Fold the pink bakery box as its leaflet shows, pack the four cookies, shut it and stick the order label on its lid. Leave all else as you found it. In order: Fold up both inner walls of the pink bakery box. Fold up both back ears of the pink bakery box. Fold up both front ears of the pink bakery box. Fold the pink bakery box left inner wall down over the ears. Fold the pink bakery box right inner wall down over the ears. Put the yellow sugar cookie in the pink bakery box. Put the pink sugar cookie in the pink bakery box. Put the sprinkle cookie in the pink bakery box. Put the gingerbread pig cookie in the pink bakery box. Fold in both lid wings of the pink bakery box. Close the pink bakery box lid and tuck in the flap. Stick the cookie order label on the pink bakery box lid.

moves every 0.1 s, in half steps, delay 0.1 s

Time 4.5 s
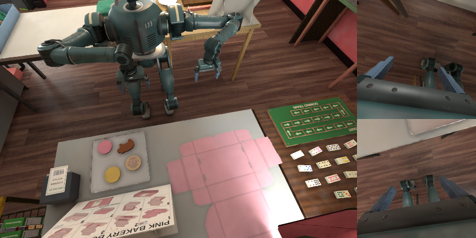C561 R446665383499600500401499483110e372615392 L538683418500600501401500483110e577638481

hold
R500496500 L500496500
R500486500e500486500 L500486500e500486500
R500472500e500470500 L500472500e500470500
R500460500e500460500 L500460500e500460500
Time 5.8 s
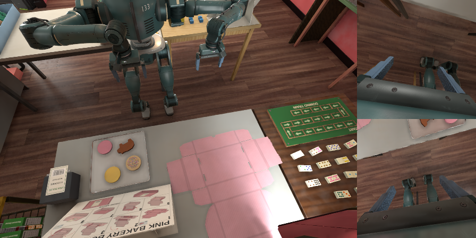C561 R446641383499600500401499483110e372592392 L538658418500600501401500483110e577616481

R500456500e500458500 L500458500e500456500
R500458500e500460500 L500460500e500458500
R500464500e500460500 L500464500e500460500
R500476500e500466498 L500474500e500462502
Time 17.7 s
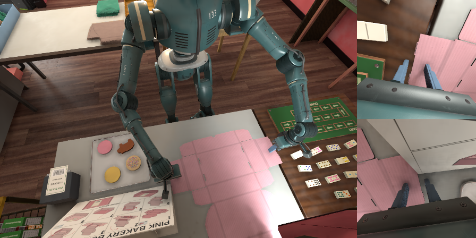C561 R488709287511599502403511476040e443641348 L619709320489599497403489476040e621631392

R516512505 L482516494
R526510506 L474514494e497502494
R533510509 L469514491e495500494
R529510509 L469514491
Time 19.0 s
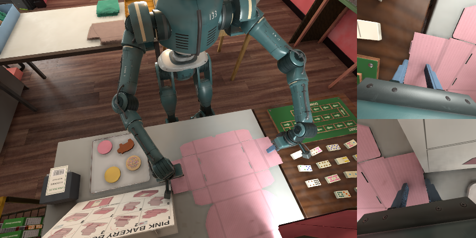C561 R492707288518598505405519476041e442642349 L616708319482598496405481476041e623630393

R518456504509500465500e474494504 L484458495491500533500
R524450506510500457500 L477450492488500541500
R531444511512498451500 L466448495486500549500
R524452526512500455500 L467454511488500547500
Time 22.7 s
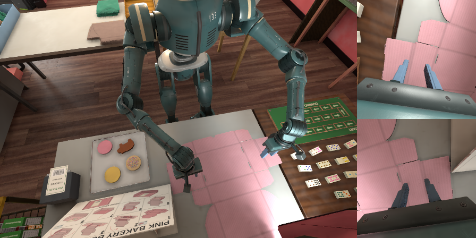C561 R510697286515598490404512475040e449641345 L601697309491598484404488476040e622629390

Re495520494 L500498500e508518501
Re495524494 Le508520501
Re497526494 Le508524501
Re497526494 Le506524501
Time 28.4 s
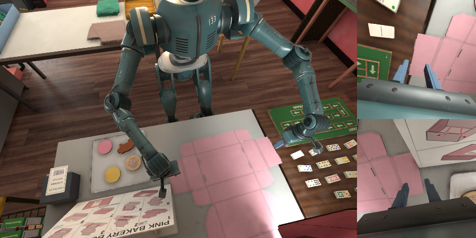C561 R487695287512599502404512476040e437640347 L620695320488599497404487477040e628628396

hold
hold
R502522500 L498522500
R504546500 L496544500
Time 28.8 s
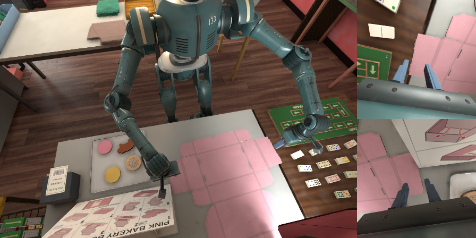C561 R487697287512599502404512476040e437641347 L619697320488599496404488476040e627629396

R506558503 L496558500
R506554501 L496554498
R506544501 L494544499
R508530503 L492530497
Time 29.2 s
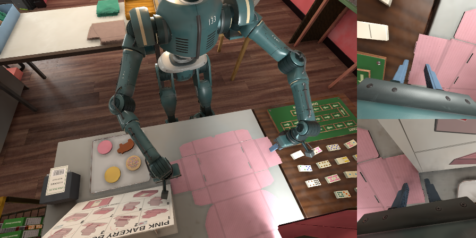C561 R488708287512599502404512476040e440645348 L618708320488599497404487476040e624634394

R518514506 L484514495
R524506506 L477508492500500500500
R526504506 L475506492
R520502504 L476502494
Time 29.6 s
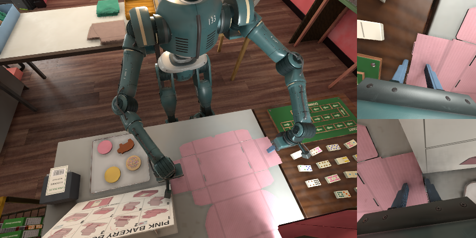C561 R492709288510599502404510476041e443646348 L616709319489599497404489476041e622635393

hold
hold
hold
R512498503503498494500 L486498495
R512496503503498492500 L484496495497502508500
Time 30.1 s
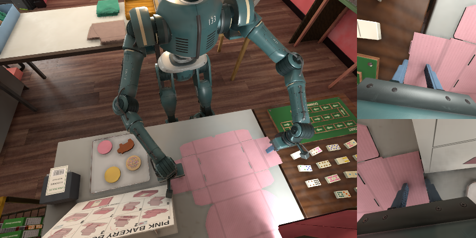C561 R492709288511599503404511476042e443646348 L616709319490599497404489476042e622635393

R514492503503500492500 L484492495497502510500
R516488503501500490500 L486490497497500510500
R516484503503498486500 L486486495497500514500
R516480503504498482500 L484480495494502518500
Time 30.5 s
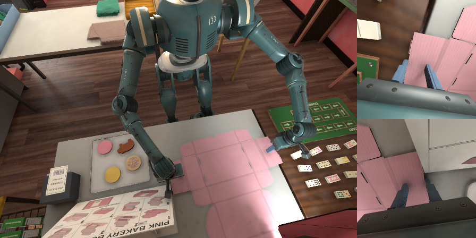C561 R492708288515599503404515476042e442646348 L616708319485599496404485476042e623635394

R516472503506500476500 L484472495492502523500
R516466505507500470500 L482466494492500527500
R518466506507498470500 L480466494491500529500e511494511
R520470506506498472500 L480470494494502528500
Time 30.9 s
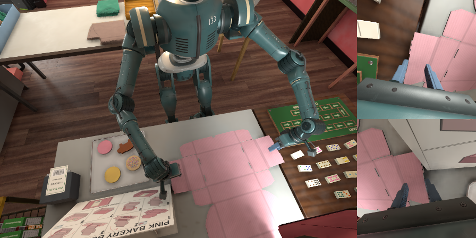C561 R493701288533594507409533477041e438645349 L615700319467594491409466477042e626634396

R516482505506500480500 L482482496494502520500
R514494503 L486494497
hold
hold
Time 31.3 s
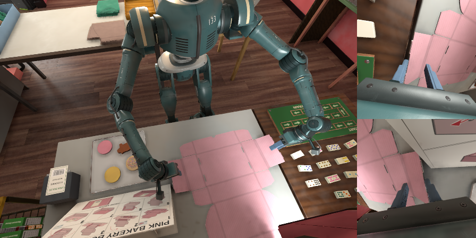C561 R493699288537592509410538478041e437645349 L614699319463592490410462478041e627634397

R520486506506498482500 L480486494496500518500
R529470511509498467500 L470470495493500534500
R534464529510500459500 L457466508490502541500
R532470547509500461500 L448470524491502539500
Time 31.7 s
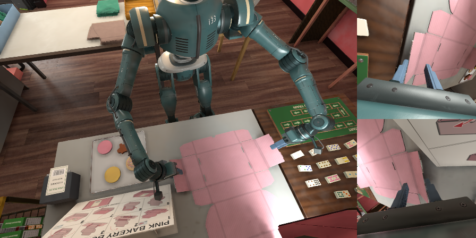C561 R497692291556582512421557480040e434647351 L609692320444582486420443480041e628635399

R531480561508498475500e461524531 L441480537494502526500
R530490567 L440490541
R528498569 L440496543499500506500
R526504566 L442502545
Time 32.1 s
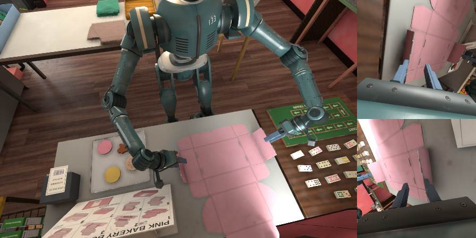C561 R502688302562577514425563480039e426651357 L600688327439577483425437482040e634637410

R523508562 L448506542
R522506552502500498500 L455508534e512498525
R512500529 L472506522502502502500
R505500510 L487506511
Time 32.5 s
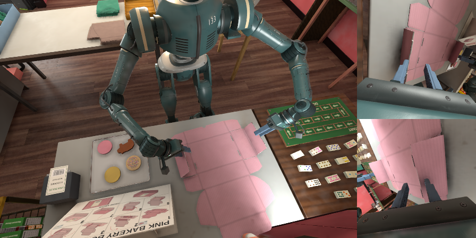C561 R506689313562577515425564481040e423654361 L592689334438577484425436482040e637636416

hold
hold
hold
R480500494 L517508510
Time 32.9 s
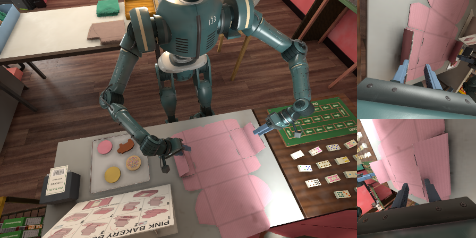C561 R506689313562577515426564481040e423654361 L592689334438577484425436482040e637636416

R457504486500500502500 L541510516502500498500
R435516482497500514500 L563518519505500486500
R430522478491500529500 L571520516508500473500
R451502464488500543500 L561502493512500459500
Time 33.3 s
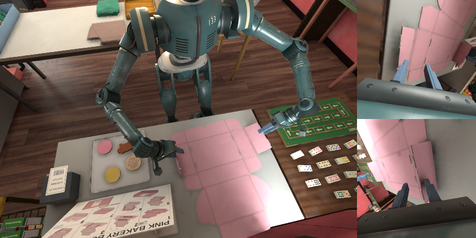C561 R494692309553584513419555479040e418651362 L604692337446583486419445480040e638634418

R482478448488500549500 L541478465514500451500
R524476430488500543500 L514474427512500457500
R557488419491500533500 L492486401509500465500e443480387
R575510422488502525500 L473510395503498470500
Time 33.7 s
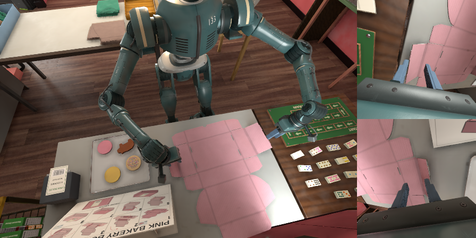C561 R499688293523597505406523476040e434643349 L607688320478597494406477477040e631630401

R578530436480504518500 L464528405492498473500
R561540463477504512500 L465540437486498479500
R543536486478502504500 L471538467483496485500
R522524498486502501500 L481526488
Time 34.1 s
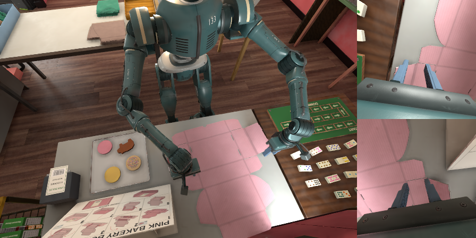C561 R510696286515598490404512475040e449643345 L600696309492598485404488476040e621632390

hold
R502502500 L498500500498500500500
hold
hold
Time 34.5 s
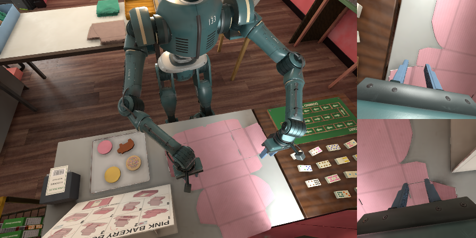C561 R511696286515598489404512476040e450644345 L600696309492598483404488476040e621632390

L500502500
hold
R498502500
hold
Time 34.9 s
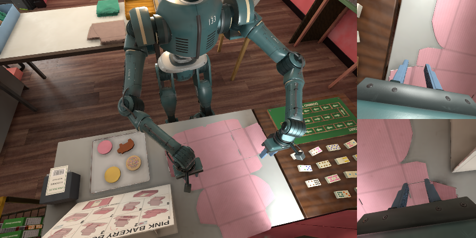C561 R511696286515598489404512476040e449644346 L600696309492598483404488476040e621632390

hold
hold
R491500493500498500500 L493500493
R481500484500496500500 L485500487
R478500480500496500500 L483498485500498500500
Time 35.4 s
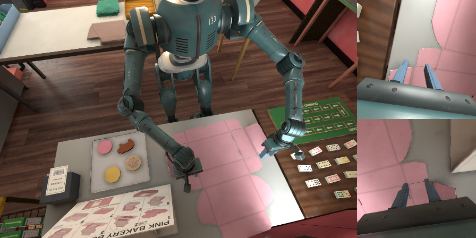C561 R509697285515598489404512475040e449643345 L599697308492598483404488476040e620632389

R480500480500496500500 L485500487
hold
R496500496 L498500498
hold
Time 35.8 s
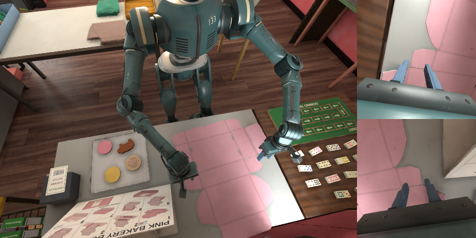C561 R506697282515598490405512473040e449642345 L596697306492598483404488475040e618632387

hold
R502520498 L498520498
R504540498500502500500 L498540498
R506552499 L498552500
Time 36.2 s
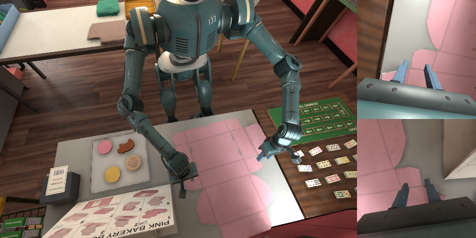C561 R506701282515598490404512473040e450644346 L596701305492598483404488475040e616634387

R506550499 L498550500500498500500
R506540499 L494540497
R510528501 L490528497
R516514505 L484514495
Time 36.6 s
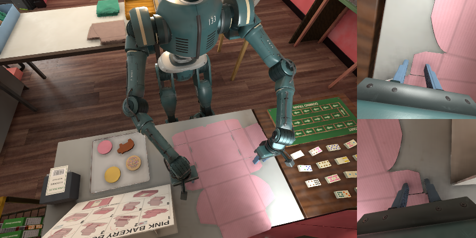C561 R508709281515598489404511474041e454646346 L595709305493598483404488474041e613638386

R521508508500502500500 L478508494e491498491
R525506508e508498499 L474506494
R522504506 L478504494
L484504497
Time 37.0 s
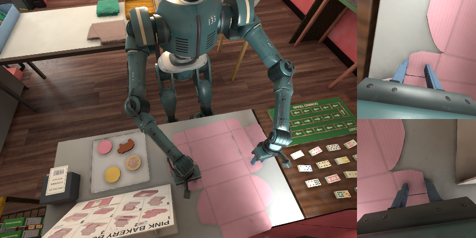C561 R510709282513599489404510475041e455645346 L593709304494598484404490474042e612637384

R514504505
hold
hold
R514500503503498494500 L486498497
R512494503503498492500 L486494497497502508500
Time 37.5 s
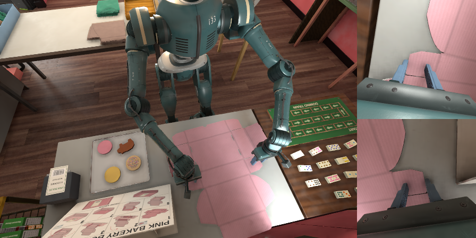C561 R510709282513599489404510474042e456645346 L593709304494599484404490474042e612637384

R512488503503498488500 L486486497497502514500
R512480505503500484500 L486480499495502516500
R514472505504500476500 L484472497494500522500
R520462506507500468500 L480464494491500531500
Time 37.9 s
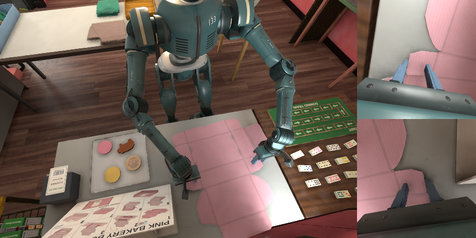C561 R510705282522597491405519475042e452646346 L593705304485597482405481475042e615637387

R531452509512498459500 L469452491488502541500
R545446514514498453500 L453446488486502547500
R567458520511498463500 L433458482489502537500
R584480525506498476500 L414480477494502524500
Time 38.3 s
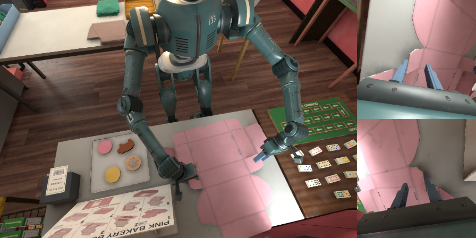C561 R517692284547588497414545477041e448646347 L586692302460588474414455477041e619637390

R596508528505498486500 L402506474497502514500
R592540526 L406538476e460518475
R577570521 L423570481e456524476
R563562513 L440562479
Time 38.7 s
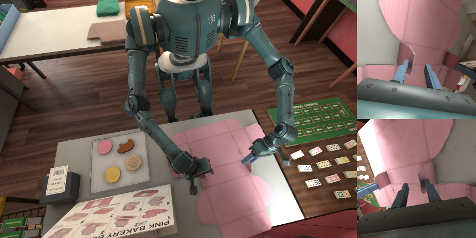C561 R533698288550587500416549477040e458648347 L570698298457587475416451478040e611640385

R541538514 L457538490
R523540510 L474540496500500502500
R512530503 L490530495
hold
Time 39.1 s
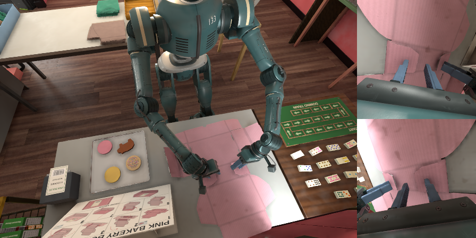C561 R539704290551586498416549477040e464650349 L564704297456586474416451478040e604643383

R504508502
hold
R502504502 L498504500
R496488500 L504486500
R484468497 L516466503
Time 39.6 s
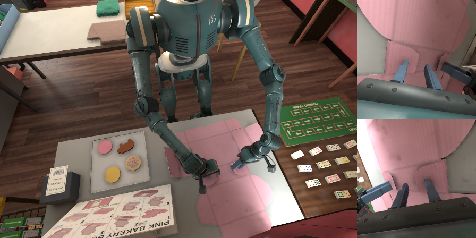C561 R539704290551586499416549477040e464650349 L564704297456586474416451478040e605643383

R459450488 L541450512
R435448482500500502500 L563450519
R431470482499500510500e451480490 L568470522503500490500
R436492495496498520500 L558492529508502481500
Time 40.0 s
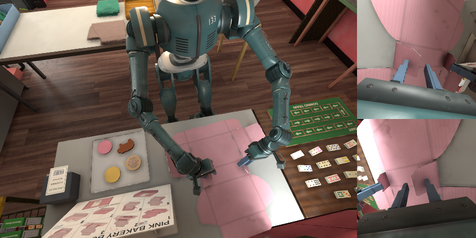C561 R527695287548588498415547477040e454647347 L576694300458587474415453478040e614639387

R447502532498496526500 L528502553514502477500e533480519
R456502569502496528500 L501502580516504477500e542480530
R448504594502498524500 L495502606514504479500
R437504601502498520500 L502506621513502483500
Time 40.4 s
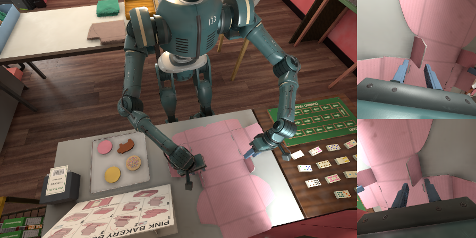C561 R518695296533594499408531475040e442648349 L579695313472594483408468476040e623635394

R429506602504498518500 L507506625513502487500
R427506602504498518500 L509506625511502487500
R427506600503498516500 L510506621511502487500
R432506593503498514500 L508506615511502489500e535484559
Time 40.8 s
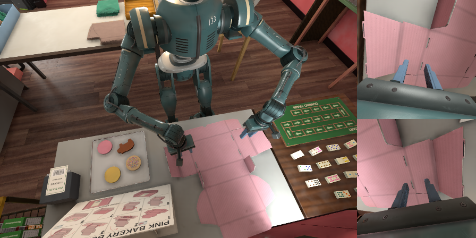C561 R503696319520598501405519474040e425650357 L581695340483598491405481475040e634634408

R448506572503500512500 L506506589511500493500e526482544
R464504551503500510500 L505504561508500495500e516490529
R482502525 L503502530
R493500507 L501502510
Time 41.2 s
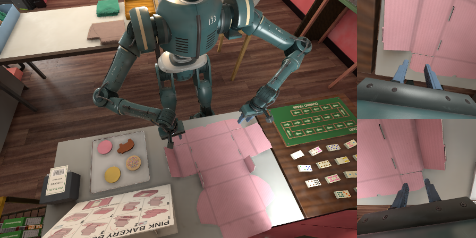C561 R492696333512599502404512474040e417649362 L583696357488599497404488475040e638631415

R500500500
hold
hold
R500500500
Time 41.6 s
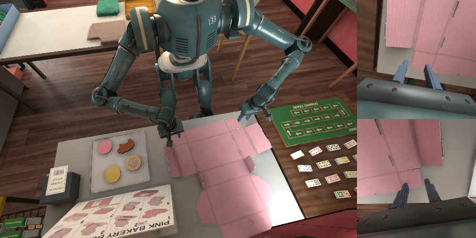C561 R492696333511599502404512474040e417649362 L583696358488599497404488475040e638631415

R500512500 L498510500
R498532500500498500500 L496530502
R498546502 L494546503
R500552502 L494552503
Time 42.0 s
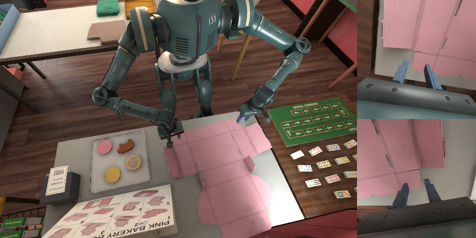C561 R492702333511599503404512473040e417650363 L582702358488599497404488475040e637634415

R502546502 L494548501
R506534501500498500500 L492536499
R512522503 L488520497
R518510506 L482510494
